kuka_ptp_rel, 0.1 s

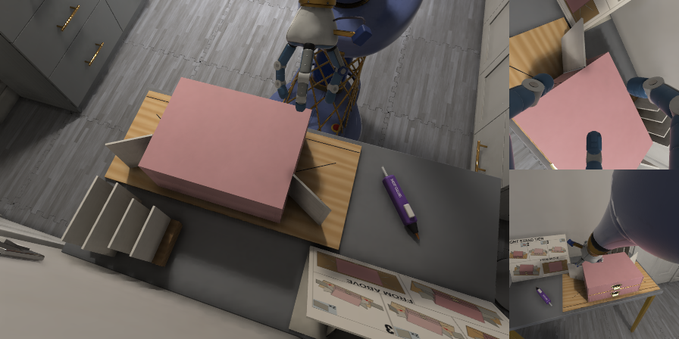R joints 15 1 15 125 37 16 17, 545 43 301, 64 18 -75, 54 -80 27, 79, tips 0 -53 147, 39 23 147, -39 22 147. Torso joints 577. Base. Camera 887 116 807, -32 -18 -93, -40 91 -4

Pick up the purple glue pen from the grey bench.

PTP_REL {A1 -2.18, A2 2.53, A3 1.51, A4 1.04, A5 -1.17, A6 -4.82, A7 0.95}
GRIP(62.6)
SET_thumb({thumb_x 0.0, thumb_y 2.6, thumb_z 0.0})
